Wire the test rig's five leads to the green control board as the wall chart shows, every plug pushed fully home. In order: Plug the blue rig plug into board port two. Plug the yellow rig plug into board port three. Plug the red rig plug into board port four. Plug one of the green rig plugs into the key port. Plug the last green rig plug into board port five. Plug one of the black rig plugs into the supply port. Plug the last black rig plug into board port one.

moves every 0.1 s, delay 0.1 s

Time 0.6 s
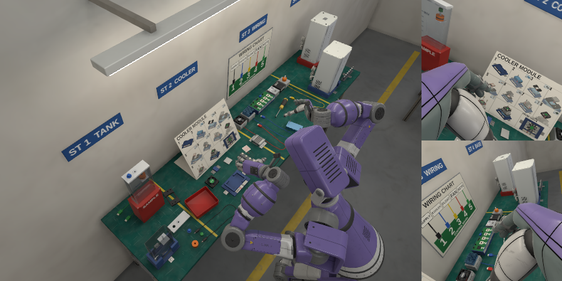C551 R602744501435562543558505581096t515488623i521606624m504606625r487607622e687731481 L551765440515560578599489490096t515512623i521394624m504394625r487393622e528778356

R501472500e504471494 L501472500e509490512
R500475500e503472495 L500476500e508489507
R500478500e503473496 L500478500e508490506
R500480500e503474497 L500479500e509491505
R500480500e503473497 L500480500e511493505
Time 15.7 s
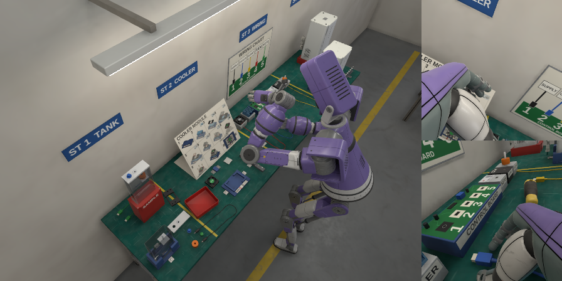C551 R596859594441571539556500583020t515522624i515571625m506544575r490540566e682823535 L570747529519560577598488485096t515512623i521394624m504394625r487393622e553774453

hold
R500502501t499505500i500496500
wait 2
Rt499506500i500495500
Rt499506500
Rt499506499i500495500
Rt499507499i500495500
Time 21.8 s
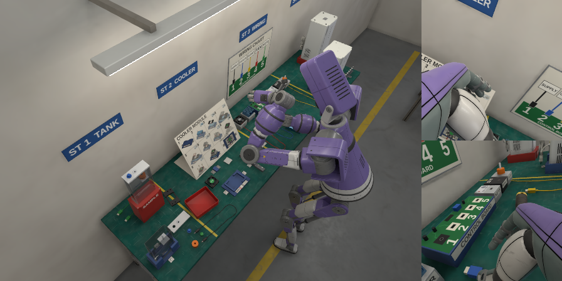C551 R603851590441571539556500583020t515523624i516572626m506544574r490540566e690821534 L570747529519560577598488485096t515512623i521394624m504394625r487393622e553774453

hold
hold
hold
R493507502
R486514505500501500500
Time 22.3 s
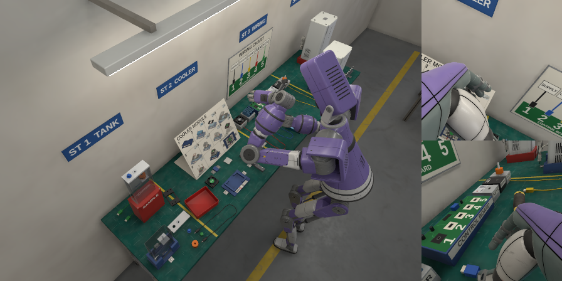C551 R602851590441571539556500583020t515523624i516572626m506544574r490540566e689821534 L570747529519560577598488485096t515512623i521394624m504394625r487393622e553774453

R485516506
R488514505
R491512505
R494511504
R496506503
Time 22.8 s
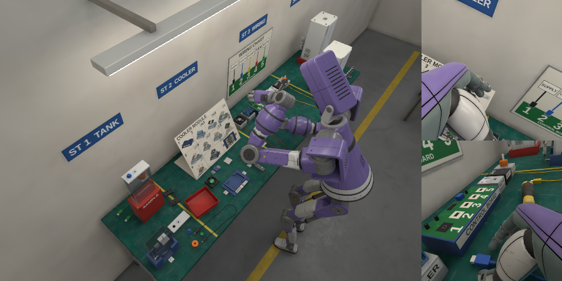C551 R596859593442571540557500582020t515523624i516572626m506544574r490540566e682823534 L570747529519560577598488485096t515512623i521394624m504394625r487393622e553774453

hold
R500501500
Rt499499500
Rt499503500i499497500
Rt499505500i499495500
Ri499494500
Rt500505500i500493499
Rt500504500i500492499
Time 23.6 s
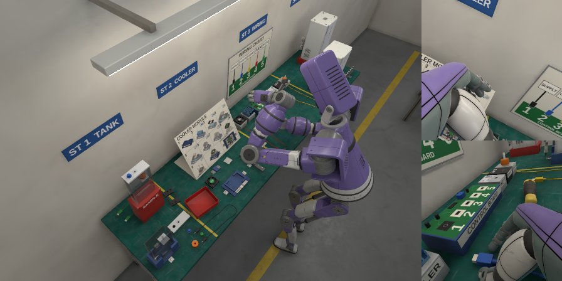C551 R596859593442571540557500582014t515527624i515569626m506544574r490540566e682823534 L570748529519560577598488485096t515512623i521394624m504394625r487393622e553774453

Rt500504500i501492499
Rt499504500
Rt499504500i500495500
Rt499505500i500496500
Rt499506499i500496500
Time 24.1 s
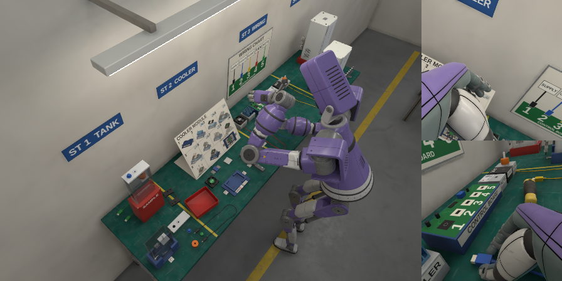C551 R595859593441571540557500582006t516530625i516560626m506544574r490540566e682823534 L570747529519560577598488485096t515512623i521394624m504394625r487393622e553774453

Rt499503499i500499500
Rt499509498i501493498m500500499r500500499
Rt500515495i502487495m500500497r500500497
Rt501519493i503483493
Rm500500497r500500497
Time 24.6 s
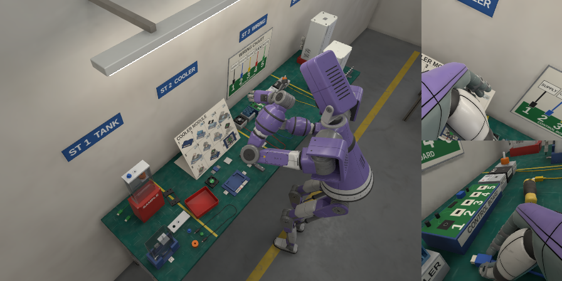C551 R595859593442571540557500582004t516532625i516558625m506544572r490540564e682823534 L570748529519560577598488485096t515512623i521394624m504394625r487393622e553774453

Rt500519494i503484494m500500497r500500497
Rt500516495i502487495m500500497
Rt500514496i502488496m500500497r500500497
Rt500516495i502486495m500500497r500501497
Rt500514496i502488496m500500497
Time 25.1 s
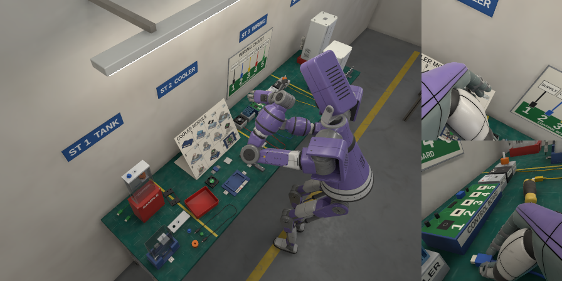C551 R595859593442571540557500582004t516532624i516558625m507544567r490541559e682823534 L570747529519560577598488485096t515512623i521394624m504394625r487393622e553774453

Rt500516495i502486495m500500497r500501497
Rt500518494i503484494m500500497r500501498
hold
Rm500501498r500501499
hold
hold
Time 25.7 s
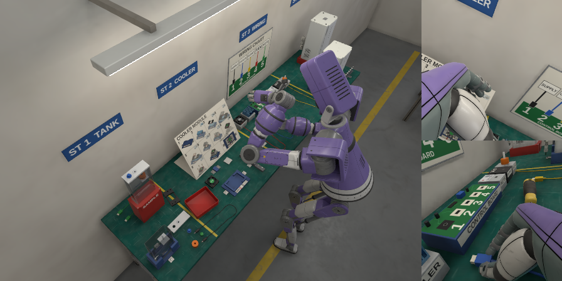C551 R595859593442571540557500582004t516532624i516558625m507545563r490543556e682823534 L570747529519560577598488485096t515512623i521394624m504394625r487393622e553774453

R501495500
R502488499e503498504
R503482498t501516495i502486495e505497505
R504480497t502510497i501491497r500501500e505498503
R505480497t502508498i501493498e505498502
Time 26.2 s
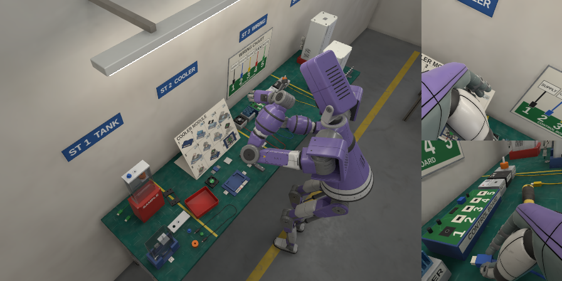C551 R597853592442571540557500582004t515533624i516558625m507545563r490543556e683822535 L570747529519560577598488485096t515512623i521394624m504394625r487393622e553774453

R504483497
R502490498m500500501r500500501
hold
R500499500
hold
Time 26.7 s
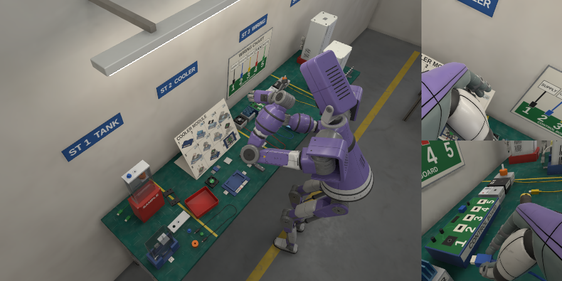C551 R598848591442571540557500582005t516532624i517559626m507545564r490543557e685822535 L570748529519560577598488485096t515512623i521394624m504394625r487393622e553774453

R499499502501500499500
R496495509505495496500
R491489518510488493500
R486483525514482490500
R484480529517479488500e506480538
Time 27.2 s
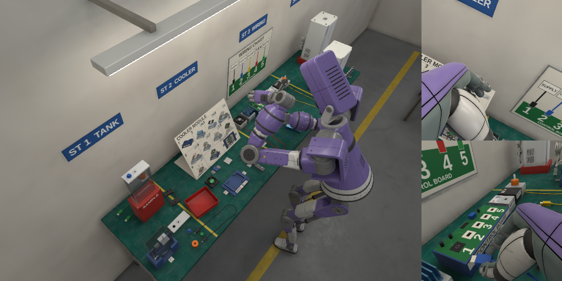C551 R595844597442571540544485589005t516532624i517559626m507545564r490543557e685819543 L570747529519560577598488485096t515512623i521394624m504394625r487393622e553774453

R482478529518477487500t501509498i500491497e507476541
R482479526518477486500t502511497i501489496e506474538
R483480522519477486500t502513496i502487495m500500499r500500499e506473535
R483481519519477487500t502515496i503486495
R484482516519476487500t501517495i502485495
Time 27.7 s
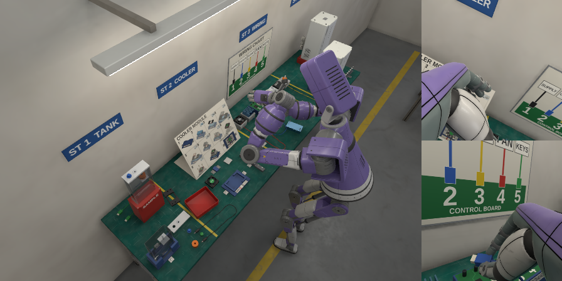C551 R585834610444572541499449586004t517532625i516558625m507545563r490543556e688806562 L570748529519560577598488485096t515512623i521394624m504394625r487393622e553774453

R485483514518477487500t501518494i502483494
R486484511518477486500i502483493
R488486508519477486500
R490488505519477487500e504469520
R492490504518476487500e503470518
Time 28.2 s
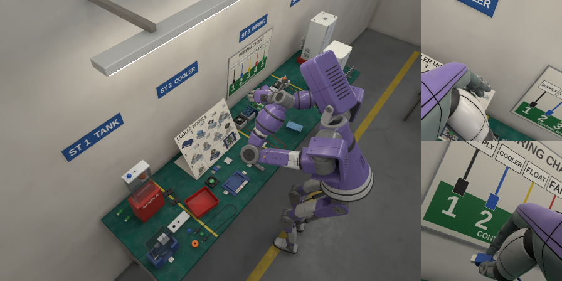C551 R579826616444571543454431555004t517533625i516558625m507545563r490543556e690791573 L570748529519560577598488485096t515512623i521394624m504394625r487393622e553774453

R494492502518476486500e503473515
R496495501519477486500e503478512
R499496499518477487500e503482508
R502498498518477486500t501515495i503486495
R504500498518477486500t501516495i503484494
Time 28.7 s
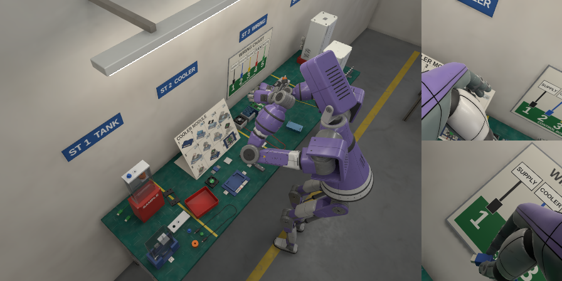C551 R577823616444571543423436506004t517533625i516558625m507545563r490543556e692780579 L570747529519560577598488485096t515512623i521394624m504394625r487393622e553774453

R507503497518477486500t501517494i503483493
R510504498518477486500
R513505499518477486500
R516506500518477487500
R518507501518477487500
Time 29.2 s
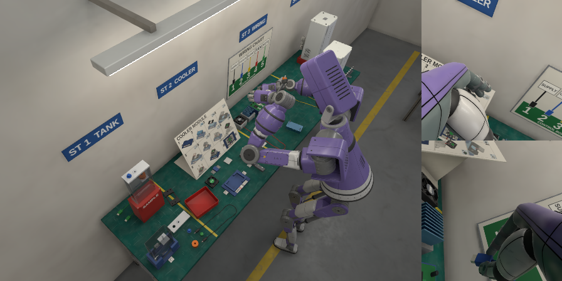C551 R583825615444570544419464454004t517533625i516558625m507545563r490543556e694786575 L570748529519560577598488485096t515512623i521394624m504394625r487393622e553774453

R520509502518478487500
R519510503517479487500
R513518504512485490500
R504524505507491494500
R499528505t501515495i503486495
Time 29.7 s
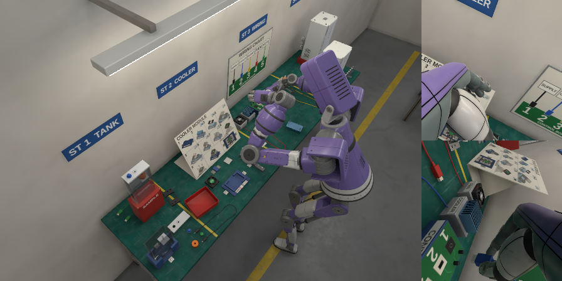C551 R590833617443569544433493426004t517533625i516558625m507545563r490543556e692786576 L570748529519560577598488485096t515512623i521394624m504394625r487393622e553774453

R496524505t500510497i501491497
R497516503t500508498i501492498
hold
Rm500500501
Rr500499501
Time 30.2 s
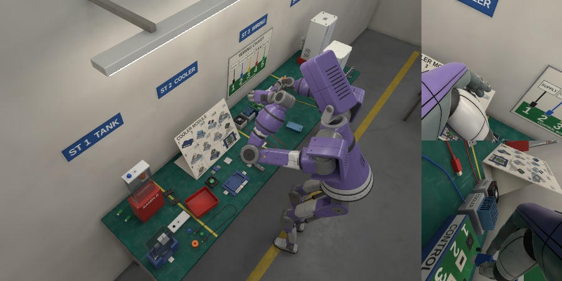C551 R589840618443570544434493425005t516532625i516559626m507545563r490543556e688790575 L570747529519560577598488485096t515512623i521394624m504394625r487393622e553774453

hold
R500501500
R500504500502498498500
R500507501504496497500
R500509502504496497500
R500509501502497498500
R500506500
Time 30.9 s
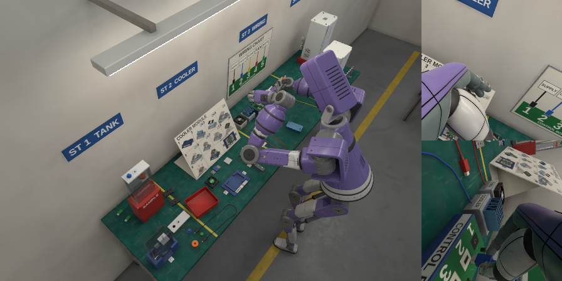C551 R589843619444570545437499422005t516532625i516559626m507545563r490542557e686791575 L570748529519560577598488485096t515512623i521394624m504394625r487393622e553774453

hold
hold
hold
R500500501501500500500
hold
R500501500
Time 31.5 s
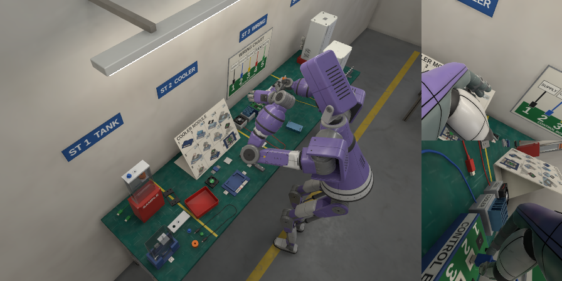C551 R589844619443569545438500422005t516532625i516559626m507545563r490542557e686791575 L570748529519560577598488485096t515512623i521394624m504394625r487393622e553774453

R500502500500501501500
R500503500500502501500
R500503500500503499500
R499502500496503495500
R498501501493502491500i502490497
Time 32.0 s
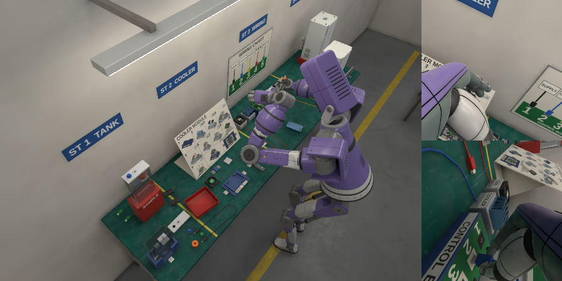C551 R589845619446571545435500424004t516532625i516559626m507545563r490542557e686791575 L570747529519560577598488485096t515512623i521394624m504394625r487393622e553774453

R498501502491501489500t501511497i502488496
R499501502490501489500t501512496i502487495m500500499r500501499
R499500502490502489500t502514496i502485494
R499500502490502488500t503516495i503484494
R498501501490501488500t503518494i503483493
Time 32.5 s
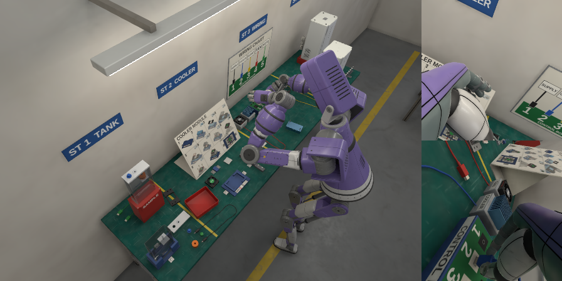C551 R589845619463587533433500426004t515533624i516558625m507545563r490543556e677787580 L570748529519560577598488485096t515512623i521394624m504394625r487393622e553774453

R498501501490501489500t503516495i503484494
R499501501494501493500t502514496i502486495
Rt503516495i503485494
Rt503517494i503483493
hold
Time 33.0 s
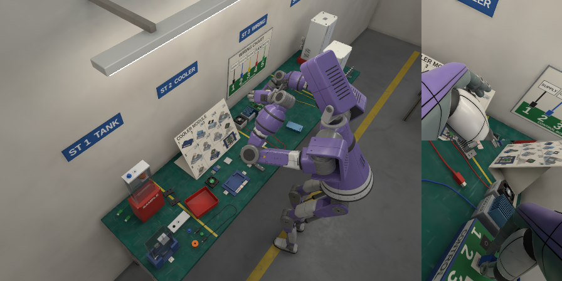C551 R589845619473593525432500427003t515533624i516557625m507545563r490543556e671786581 L570748529519560577598488485096t515512623i521394624m504394625r487393622e553774453

hold
hold
R500500500
hold
Rt501512496i502487495
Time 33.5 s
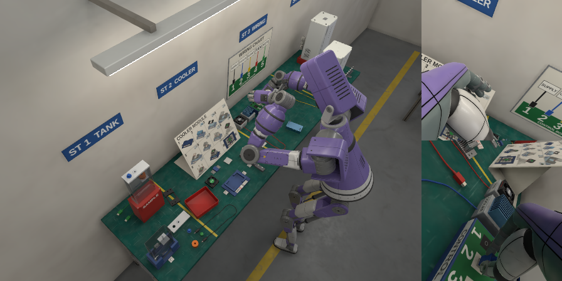C551 R589845619473593525432500426001t516535624i516557625m507545563r490543556e671786581 L570747529519560577598488485096t515512623i521394624m504394625r487393622e553774453

Rt501507498i501492497
Rt501505499i501493498
Rm500500501
hold
Ri501494498r500499501
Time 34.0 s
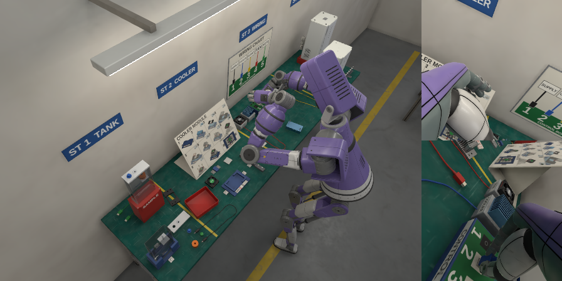C551 R589845619472593525432500426001t516534624i516556625m507545563r490543556e671786581 L570747529519560577598488485096t515512623i521394624m504394625r487393622e553774453

hold
hold
hold
R499502502496502498500
R499504503492503497500
R499504503493505498500
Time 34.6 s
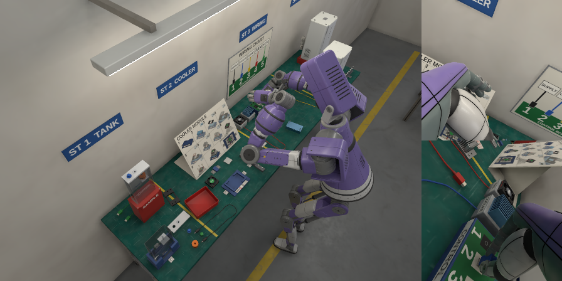C551 R589845620474594523431499428001t517535624i516555624m507545563r490542557e668786581 L570747529519560577598488485096t515512623i521394624m504394625r487393622e553774453

R500503501497506499500t499507498
R500502500499507500500
R500502500500506500500t500508498i501494498
R500503500500506500500t500510497i501492497
R499503501500505500500t501512496i502490496r500501499
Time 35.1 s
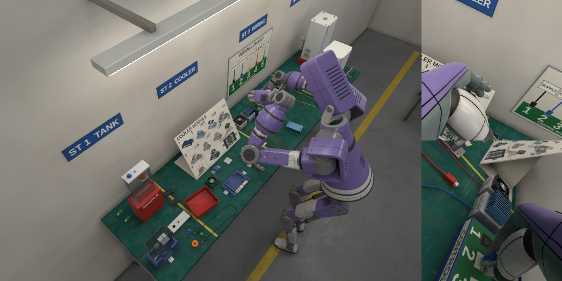C551 R589846620477595520424496435001t515534624i516557625m507545563r490542557e669786581 L570747529519560577598488485096t515512623i521394624m504394625r487393622e553774453

R500503501500500500500t501514496i502488496m500500499
R501503501500495500500t502515495i503486495
R501503501500493500500t502517494i503484494
R500503501500493500500
Ri502483493
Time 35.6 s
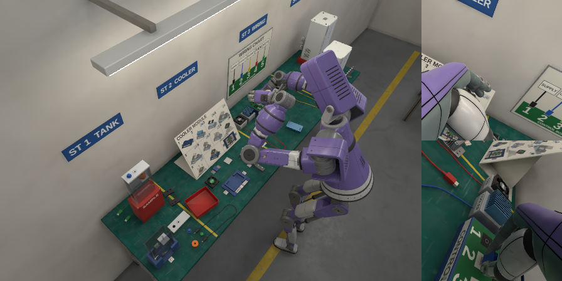C551 R589847620476595519427495432003t515534624i517559625m507545563r490543556e667786581 L570748529519560577598488485096t515512623i521394624m504394625r487393622e553774453

R500503500
hold
hold
R501504501499498500500t502518494i502481493
R501505502497498500500t502519493i502480492
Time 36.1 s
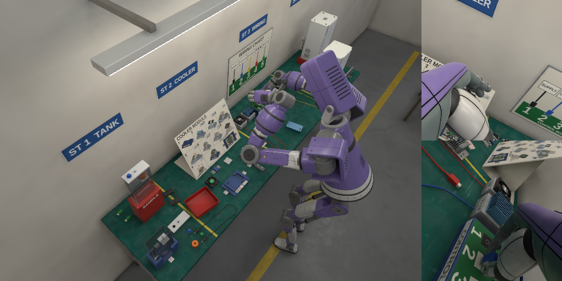C551 R589847620476595519428495430003t515534624i517559625m507545563r490543556e666786581 L570747529519560577598488485096t515512623i521394624m504394625r487393622e553774453

R500505501497502500500
R500506501498507499500
R500506501500509499500
R500506501500509500500
R500506501500508500500
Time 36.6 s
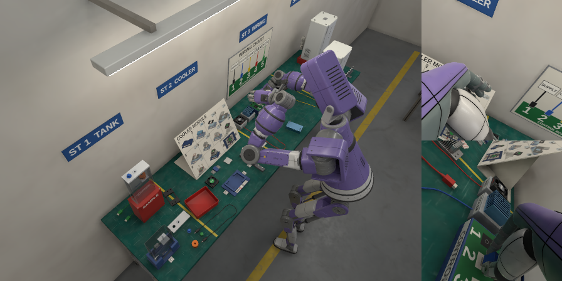C551 R589847620477596517423493437003t514534624i516559625m507545562r490543556e668787581 L570747529519560578598488485096t515512623i521394624m504394625r487393622e553774453

R500507501500506500500
R501507502500500500500
R501507502500494499500
R501507502500492499500
R501507502501493499500
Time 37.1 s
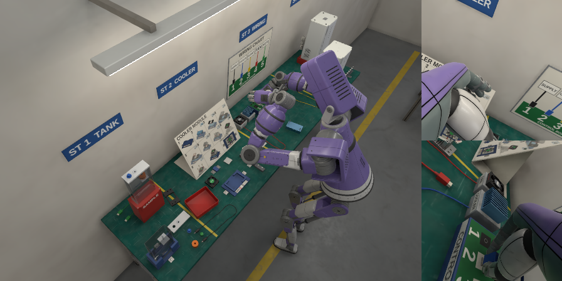C551 R589847620477596517422492437003t513535624i516559625m507545562r490543556e667787581 L570747529519560578598488485096t515512623i521394624m504394625r487393622e553774453

hold
R501506501500498499500
hold
hold
R500507501501500498500t504522491i504477490
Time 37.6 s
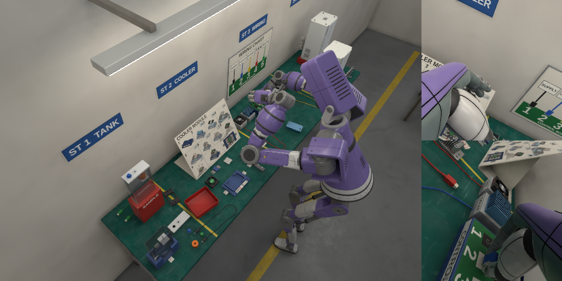C551 R589847620476596516426493433003t513535624i516559625m507545562r490543556e666787581 L570747529519560578598488485096t515512623i521394624m504394625r487393622e553774453

R500507501501501497500t505530487i506470485
R500509502t505531486i505469484
R501510502500502499500i503468484
R502511502
R502512502500502500500
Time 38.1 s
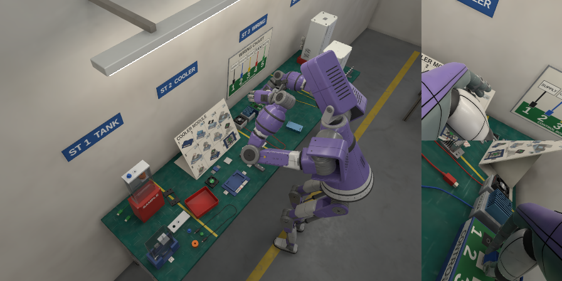C551 R589848620478596517424494435001t512536623i517559626m507545562r490543556e666787581 L570747529519560578598488485096t515512623i521394624m504394625r487393622e553774453

R501511502499502500500
R501510502500502499500
hold
R501511502
R501511502501499499500
